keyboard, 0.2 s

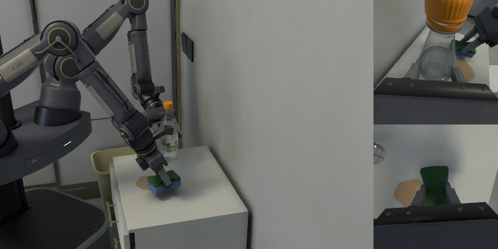R -81 757 1264, 35 91 20, 50 0 -87, 40. L -59 694 1433, 47 50 -73, -84 0 -54, 59. Camera 1291, 0 41 91, 100 1 0

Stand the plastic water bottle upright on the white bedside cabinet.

R> x2 L> d25 r17 w13 q1 x6
